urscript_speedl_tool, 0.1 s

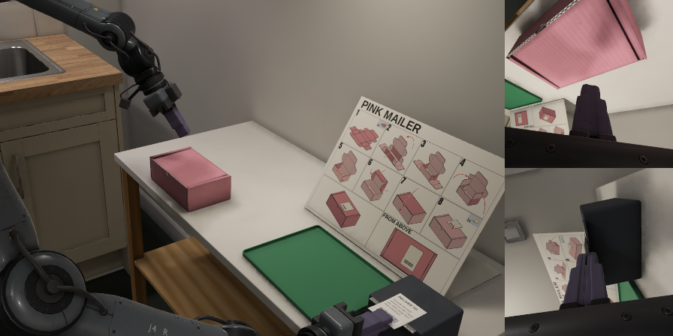R 231 647 728, 82 9 56, -7 100 -5, 0. L -157 579 1326, 52 85 -9, 17 0 98, 0. Base. Camera 726, 1 46 89, 100 -3 0

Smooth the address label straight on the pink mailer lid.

speedl(in_tool([-0.125, -0.102, -0.080, -0.18, 0.16, 0.23]), a=5) # right
rq_move(255) # right
speedl(in_tool([-0.010, -0.007, 0.006, 0.00, 0.00, 0.00]), a=5) # left
rq_move(255) # left
set_base([0.000, 0.000, 0.00])
